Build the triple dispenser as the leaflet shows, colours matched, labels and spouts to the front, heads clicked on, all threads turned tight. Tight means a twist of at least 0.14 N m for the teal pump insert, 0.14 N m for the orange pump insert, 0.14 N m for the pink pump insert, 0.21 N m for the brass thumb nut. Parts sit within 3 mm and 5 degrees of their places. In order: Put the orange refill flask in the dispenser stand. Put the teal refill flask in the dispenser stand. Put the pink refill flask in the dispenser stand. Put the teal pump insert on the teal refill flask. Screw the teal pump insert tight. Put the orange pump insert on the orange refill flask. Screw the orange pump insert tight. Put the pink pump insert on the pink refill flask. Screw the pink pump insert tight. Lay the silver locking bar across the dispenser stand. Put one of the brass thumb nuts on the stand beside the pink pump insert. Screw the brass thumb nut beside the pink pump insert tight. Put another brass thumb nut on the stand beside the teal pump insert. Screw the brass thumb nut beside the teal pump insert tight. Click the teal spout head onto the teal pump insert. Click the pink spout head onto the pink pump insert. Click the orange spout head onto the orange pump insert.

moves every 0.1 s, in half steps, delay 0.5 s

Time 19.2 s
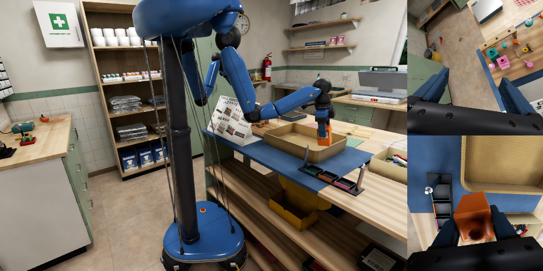C521 R642595471518598499571488570056e559566488 L553544657551573544499552415094e491568604

R491502467498508509500
hold
R499498502500500500500
hold
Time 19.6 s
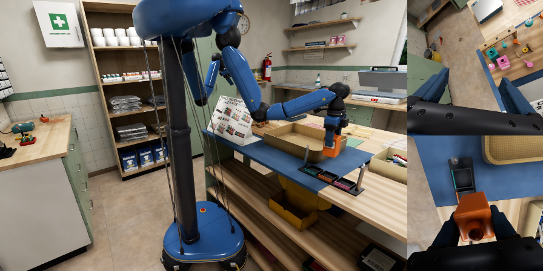C521 R638597449504600501583496556056e565562479 L553544657551573544499552415094e491568604

R500500500
R499510498e500510500 L499510498e500510500
R499526498e500526500 L499526498e500528500
R500538500e500540500 L500540500e500540500
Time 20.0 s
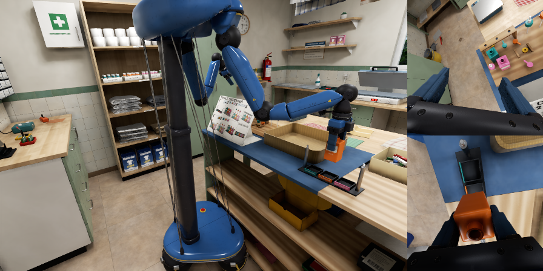C521 R636598445500600500585500553056e567561477 L553544657551573544499552415094e491568604

R501544502e500544500 L501544502e498544499
R501540502e500542500 L501542502e500542500
R500530500e502536499 L498532501e503534503
R500514500e502520499 Le505518503
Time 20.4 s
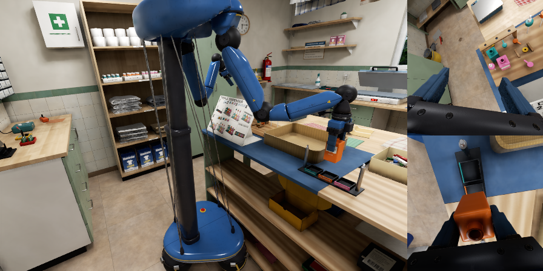C521 R636601445500600500585500553056e566564477 L553547657551573544499552415094e491571603

hold
L500500500
hold
hold
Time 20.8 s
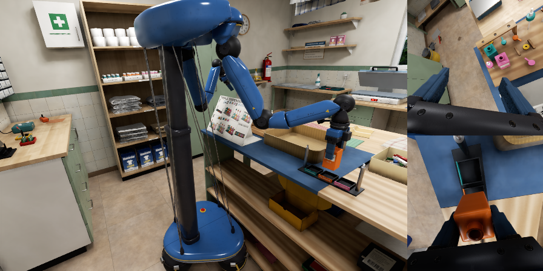C521 R636609445500600500585500553056e566573477 L553556657551573544499552415094e491580603

R499518502
R499532504
R499524502
hold
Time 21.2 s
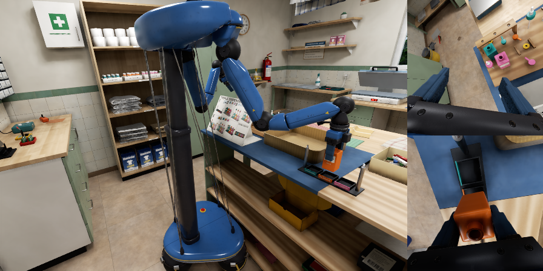C521 R636610445500600500585500553056e567573477 L553556657551573544499552415094e491581604

hold
hold
hold
R502508499
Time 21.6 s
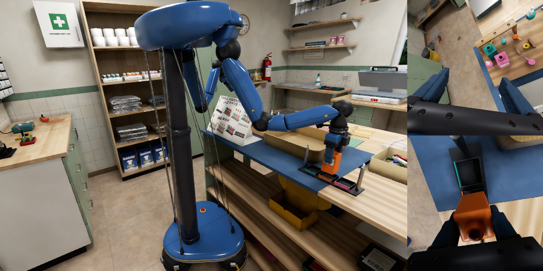C521 R636614445500600500585500553056e565574478 L553556657551573544499552415094e491581604

R501518498
R499518498
R500516500
R500516500
R500516500
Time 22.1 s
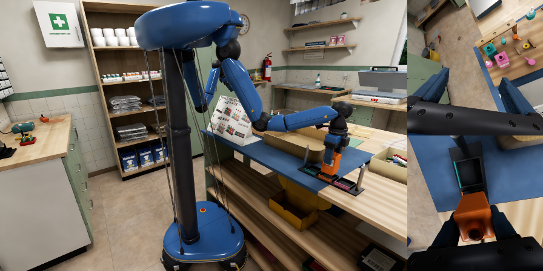C521 R636615445500600500585500553056e565574478 L553556657551573544499552415094e491581604

R500514500
R500512500
R500508500
R500506500
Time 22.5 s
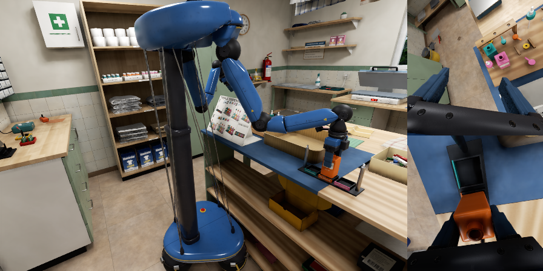C521 R637619445500600500585500553056e565575478 L553556657551573544499552415094e491581604

hold
hold
R500500500500500500513
hold
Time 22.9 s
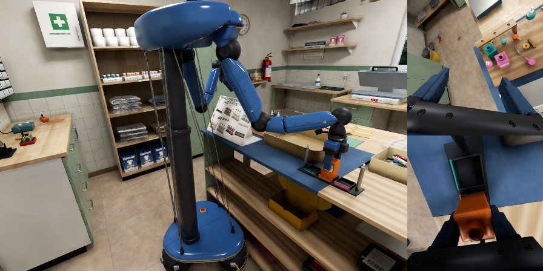C521 R636622445500600500585500553056e564575478 L553556657551573544499552415094e491581604

hold
hold
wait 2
R498496501
R498480501 L500504506503506505500
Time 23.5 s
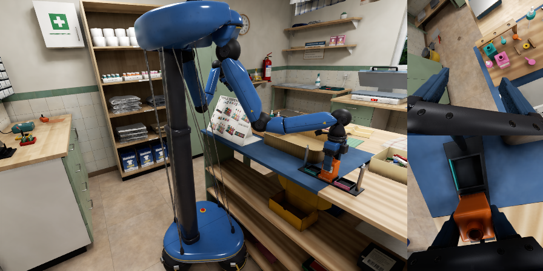C521 R637623445500600500585500553056e564575478 L553556657551573544499552415094e491581604

R498462501 L500512515506512513493
R495442505499500498500 L502520522509518518500
R490432515497498495500 L503524528510524522490
R474440534494494485500 L504524530511526524500
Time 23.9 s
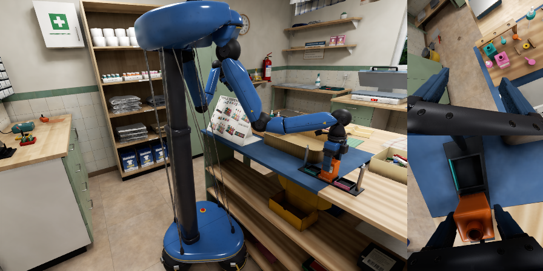C521 R637623445500600500585500553069e564575478 L553556657551573544499552415094e491581604

R458452551492492477500 L502524532511526524497
R448462560491490475500 L501524533510528522500
R445466564492488477500 L500526531510528522500
R443468567493488481500 L501524529510528522500
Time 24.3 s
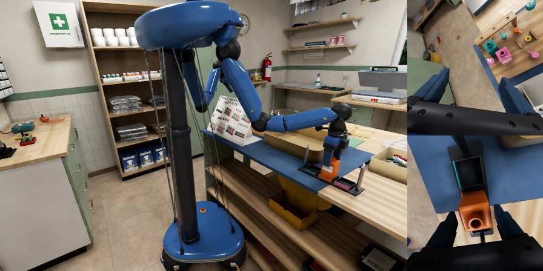C521 R636613446502600499585499553069e564575479 L554559661548576543484556419084e492580606

R445468564493488483500 L504524530508528521496
R454474554497490488500 L506524530508528521500
R467482540498492492500 L504524530508530521500
R483492521 L504524530508530521500
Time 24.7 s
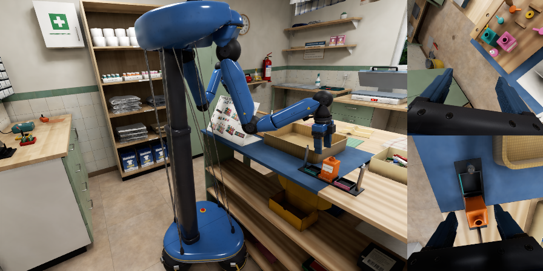C521 R627602457519598494580489559069e547582488 L555565668543581539457557429081e494579609

R493498506 L503526528507530519500
L503524528507530519500
L504524530507530519500
L504524530505530519500
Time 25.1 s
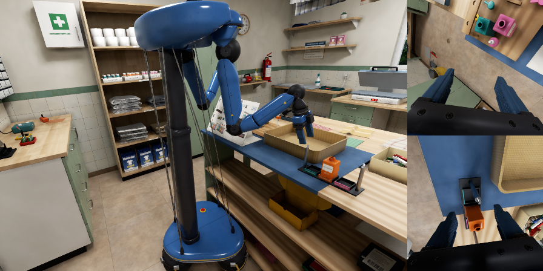C521 R616596470530595491573483566069e533584493 L555571675537586536434552445077e496577613

L504524530505532517500
L502524531505532517500
L502524531503532518500
L504524530501532518500
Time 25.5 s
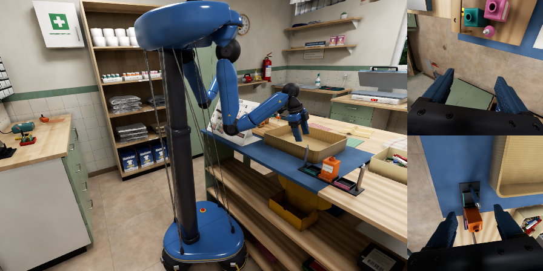C521 R614595471531595492572482567069e532584494 L556576681532589532416543465077e498576617

L503524528500532516500
L503524528500532516500
L503522528500532516500
L501522529498532517500
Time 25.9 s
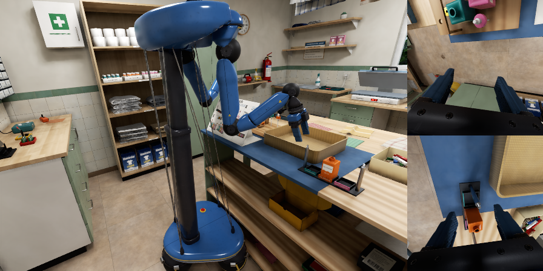C521 R614595472531595492572482567069e532584494 L557582688527592528405531489077e500573621

L501524529496532516500
L501522529494532516500
L503522526494532516500
L503522526493534514500
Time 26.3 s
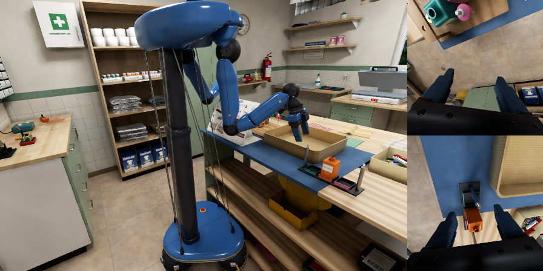C521 R614595471531595492572482567069e532584494 L558588695520595522402518513077e503569627

L503522526491534515500
L500520525489532513500
L500520525489530511500
L501516520490524511500
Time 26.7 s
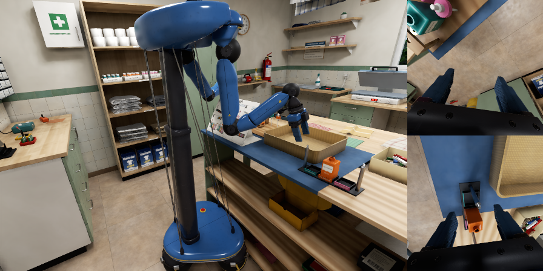C521 R614595471531595492572482567069e532584494 L558593701513598514407506537077e507563634

L502512514494518508500
L502506506497510503500
hold
L500498500
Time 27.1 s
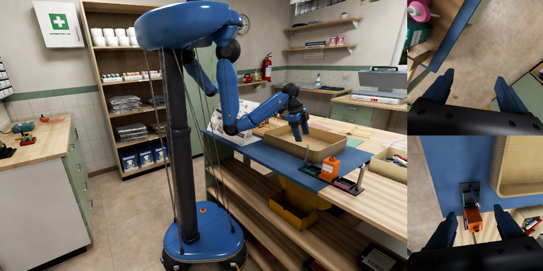C521 R614595471531595492572482567069e532584494 L559598707504600505419501559077e511555642

hold
B500500499
B496496489
B490488472
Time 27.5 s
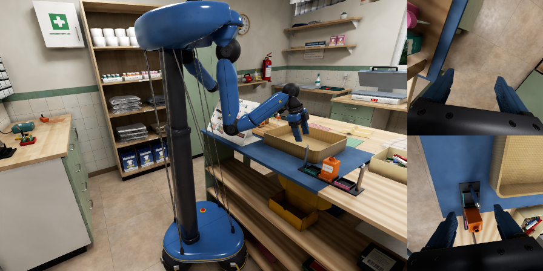C521 R614595472531595492572482567069e532584494 L559601710500600500427500568077e513551645

B484480457
B482476448
B481476448
B484480456
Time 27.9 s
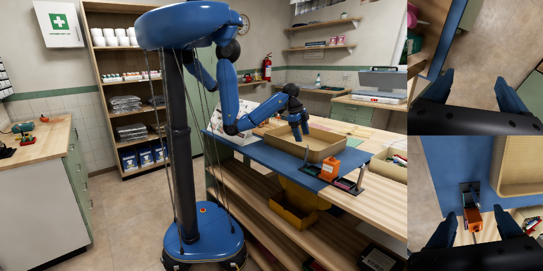C521 R614595471531595491573482566069e531584492 L560601709500600500427500568077e514551644

B490488473
L496508516
hold
hold
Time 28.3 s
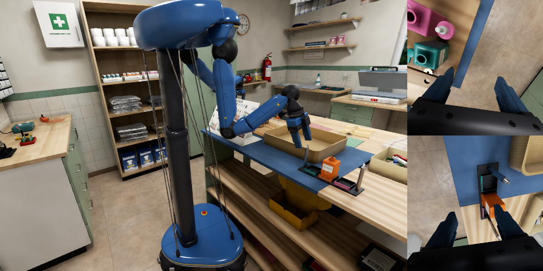C521 R603595442529595487581482556069e523584474 L582601686500600500437500578077e529551626

hold
hold
hold
hold
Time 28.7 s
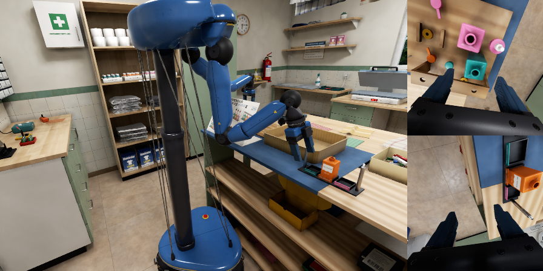C521 R595595428529595486585482550069e520584468 L591599672500600501442500582077e532551619

hold
hold
hold
L504522499
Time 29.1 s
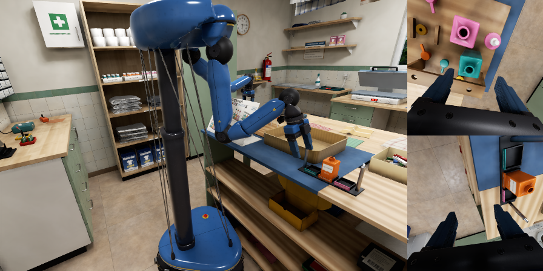C521 R596595429529595485585482550069e520584468 L591601674500600500442500582077e533551620

L507542494
L509556494
L506562498
L502560501
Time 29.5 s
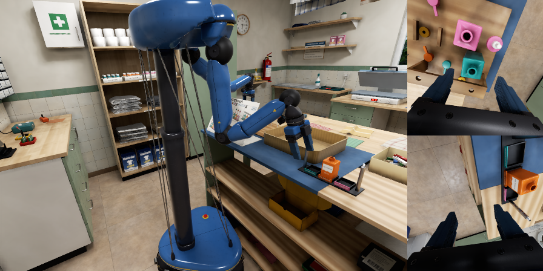C521 R596595429529595485585482550069e520584468 L591601674500600500442500582077e532551620

L501552502
L501540502
L500526500
L499512498
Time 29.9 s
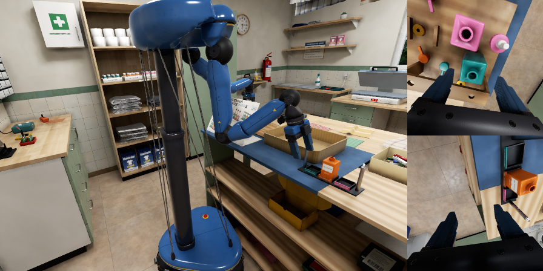C521 R596595429529595485585482550069e520584468 L592611673500600500442500582077e533550620

hold
hold
L500500500500500500460
L498500501500500500460
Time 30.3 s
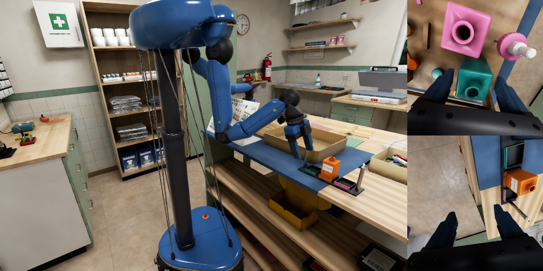C521 R596595429529595485585482550069e520584468 L593621673500600500442500582077e534548620

L500498500500500500460
hold
L500498500500500500460
L498500501500500500490
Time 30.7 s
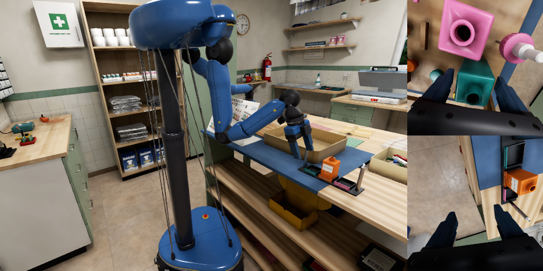C521 R596595429529595485585482550069e520584468 L593622673500600500442500582077e534548620

L500500500500500500490
L500500500500500500490
hold
hold
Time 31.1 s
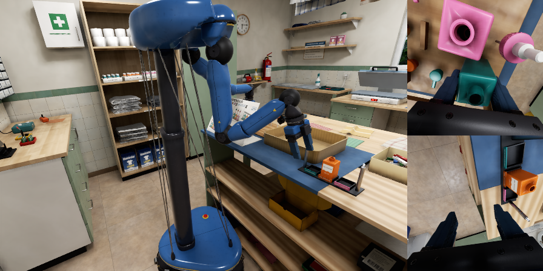C521 R596595429529595485585482550069e520584468 L593622673500600500442500582055e534548620

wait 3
L498478501
L497454503501500498500
L492428508507498494500
L486410510512498491500
L480400511517498487500
L477398514519498485500
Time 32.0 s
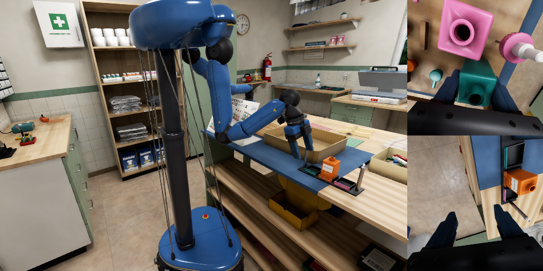C521 R596595429529595485585482550069e520584468 L592622673500600500442500582055e534549620

L477396516519498485500
L478396518519498485500
L479396516518498483500
L479396514518498483500
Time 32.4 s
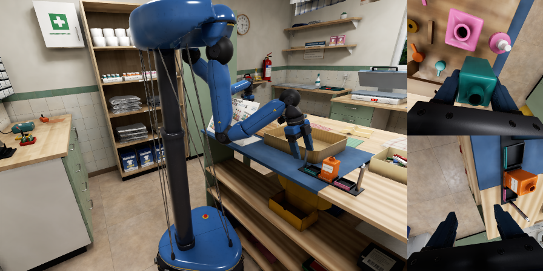C521 R596595429529595485585482550069e520584468 L590605675506600507441498581055e528557616

L474396513516496481500
L472398510515494477500
L468414498507490473500
L467438486496488470500
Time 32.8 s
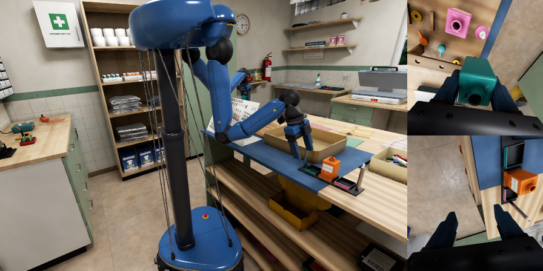C521 R596595429529595485585482550069e520584468 L585582678518596521440494579055e523561615

L472470474488486470500
L479502466481486474500
L491520459477482477500
L504524451478480479500
